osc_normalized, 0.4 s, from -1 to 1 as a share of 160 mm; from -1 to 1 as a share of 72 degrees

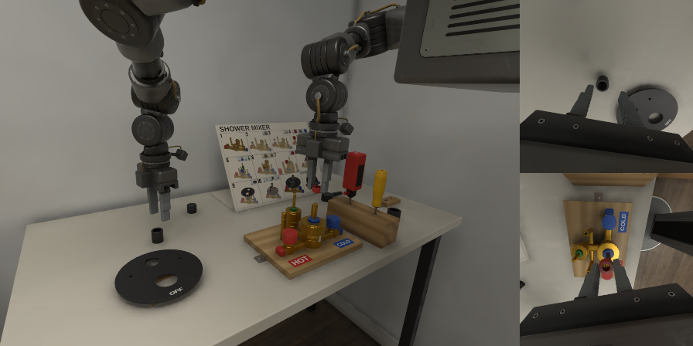R 369 29 171, 0 0 -100, -96 -27 0, 25. L 589 348 82, -1 0 -100, -97 -24 1, 46. Base. Camera -74 506 386, 79 -54 -29, -56 -83 4

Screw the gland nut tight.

[-0.016, 0.016, -0.082, 0.000, 0.000, 0.000, 0.64, 0.010, 0.027, -0.088, -0.005, -0.003, 0.009, 0.17, 0.000, 0.000, 0.000]
